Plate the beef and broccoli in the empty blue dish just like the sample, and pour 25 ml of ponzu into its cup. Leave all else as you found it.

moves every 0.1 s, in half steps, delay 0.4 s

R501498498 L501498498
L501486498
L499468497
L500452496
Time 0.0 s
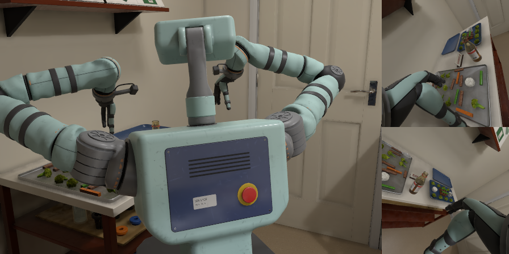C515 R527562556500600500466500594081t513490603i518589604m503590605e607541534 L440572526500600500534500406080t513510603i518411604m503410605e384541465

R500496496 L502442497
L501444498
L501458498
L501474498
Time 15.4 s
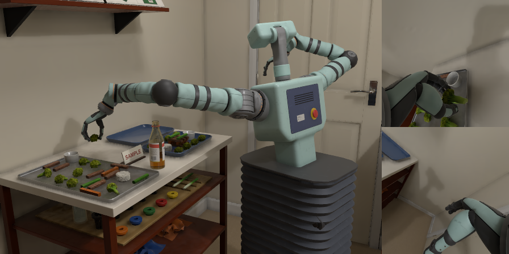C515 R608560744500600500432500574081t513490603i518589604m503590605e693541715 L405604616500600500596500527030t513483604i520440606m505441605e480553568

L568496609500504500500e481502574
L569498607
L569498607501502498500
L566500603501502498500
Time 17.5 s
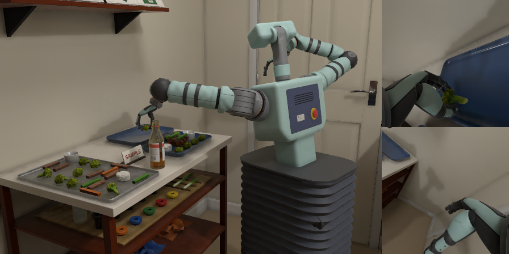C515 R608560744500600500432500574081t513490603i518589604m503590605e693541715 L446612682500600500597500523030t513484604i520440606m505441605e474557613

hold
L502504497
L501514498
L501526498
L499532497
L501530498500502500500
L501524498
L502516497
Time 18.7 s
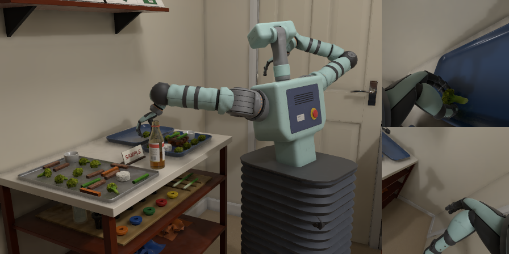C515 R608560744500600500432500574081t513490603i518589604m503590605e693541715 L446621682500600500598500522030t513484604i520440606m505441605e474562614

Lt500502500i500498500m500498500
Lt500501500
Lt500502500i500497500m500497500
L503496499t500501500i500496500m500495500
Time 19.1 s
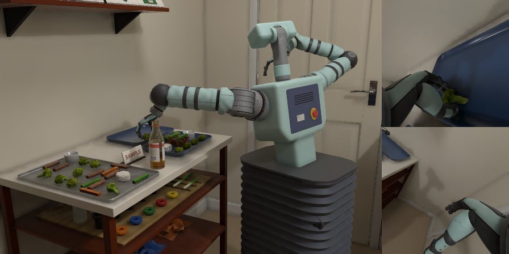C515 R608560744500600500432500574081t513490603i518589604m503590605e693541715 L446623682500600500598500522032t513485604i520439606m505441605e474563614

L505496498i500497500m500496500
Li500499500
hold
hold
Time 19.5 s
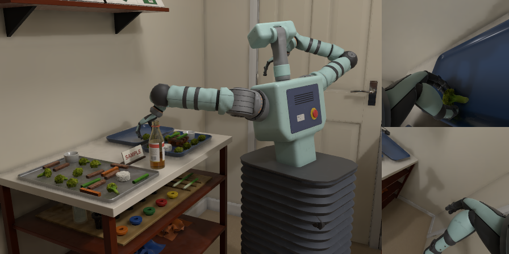C515 R608560744500600500432500574081t513490603i518589604m503590605e693541715 L446623682500600500598500522036t513486604i520437606m505439605e474563614

L501474498
L498448495
L493428471500496500500
L487422442500492500500t500502501i500498500m500497500
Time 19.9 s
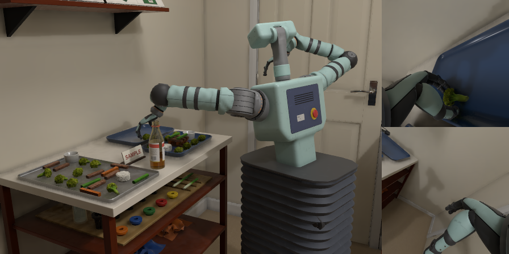C515 R608560744500600500432500574081t513490603i518589604m503590605e693541715 L447623682500600500598500522040t513487604i520434606m505435605e474562614

L478442412500486500500t500508501i500492500m500492500
L470468389500480500500t500513500i500487500m500487500
L467486379500478500500t500516500i500484500m500484500
L467496379498476499500t500517498i499486499m500483499
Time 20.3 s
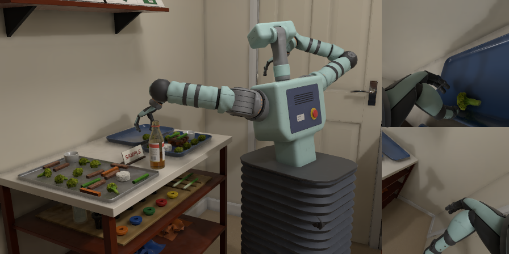C515 R608560745500600500432500574081t513490603i518589604m503590605e693541715 L446611678500600500597500524040t513487604i520434606m505435605e474557611

L467498379498474499500t500511498
L467498379498474499500i500495499m500494500
L470498378498474499500m500498500
L470498378500474500500
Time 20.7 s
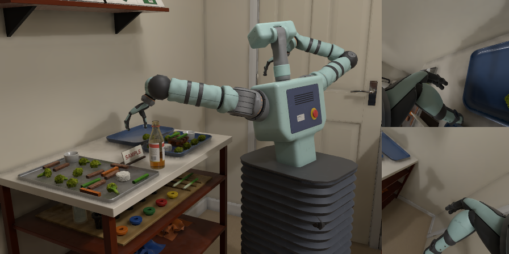C515 R608560744500600500432500574081t513490603i518589604m503590605e693541715 L439605654500600501593500538071t513503605i520418606m505419606e474551592

L469498379500476500500
L469496379500476500500
L469498379498474499500
R503498499 L469498379497474501500
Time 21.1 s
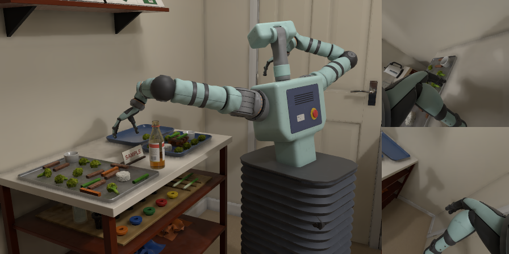C515 R608560744500600500432500574081t513490603i518589604m503590605e693541715 L432605628500600501583499555080t513510603i520411605m505410605e478550573

L470498382499476502500
L470498385500478500500
L473502393498482499500
L478508408499488502500
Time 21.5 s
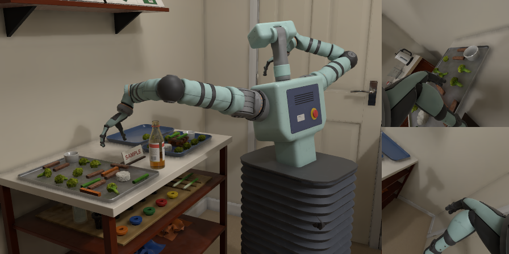C515 R608560744500600500432500574081t513490603i518589604m503590605e693541715 L424605601501600501571499570080t513510603i520412605m505410605e486548560

L486516439499494502500
L493520467
L498514487
hold
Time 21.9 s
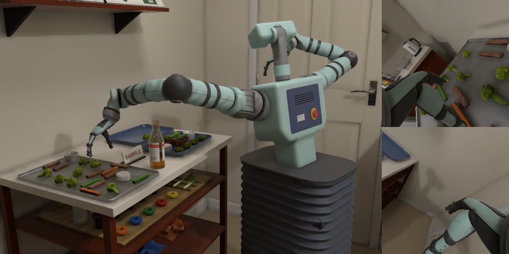C515 R608560744500600500432500574081t513490603i518589604m503590605e693541715 L417606576501600501559499580080t513510603i520412605m505410605e491547553

L503496499
hold
hold
hold
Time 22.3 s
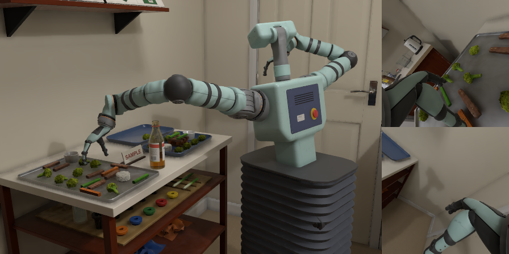C515 R608560744500600500432500574081t513490603i518589604m503590605e693541715 L415610569501600500558499582080t513510603i520412605m505410605e492547551

L502498501
L503498504
L503496502
hold
hold
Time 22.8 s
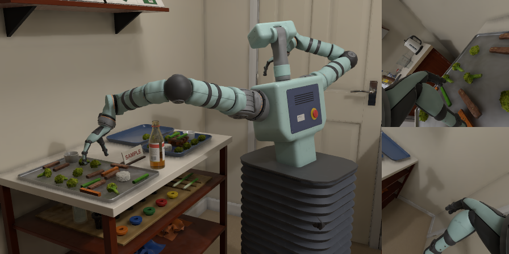C515 R608560744500600500432500574081t513490603i518589604m503590605e693541715 L415610569500600500558499581080t513510603i520412605m505410605e492547551

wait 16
L496514503
L492532507
L490548506
L492558507
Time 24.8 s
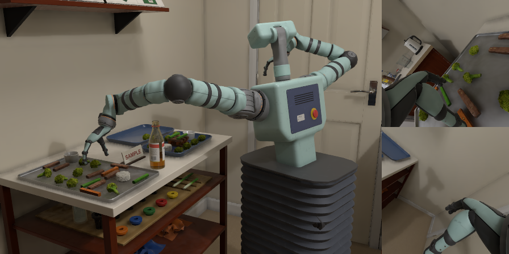C515 R608560744500600500432500574081t513490603i518589604m503590605e693541715 L416610570500600500558499581080t513510603i520412605m505410605e492547551

L496548503
L502530501
L503512499
hold
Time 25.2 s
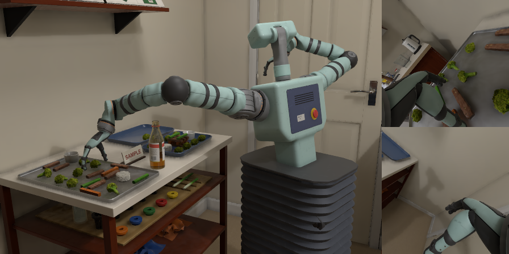C515 R608560744500600500432500574081t513490603i518589604m503590605e693541715 L414617571501600500558499581080t513510603i520412605m505410605e489549554

hold
Lt500493501i500503500m500504500
Lt500487501i500508500m500509500
Lt500491501i500511500m500513500
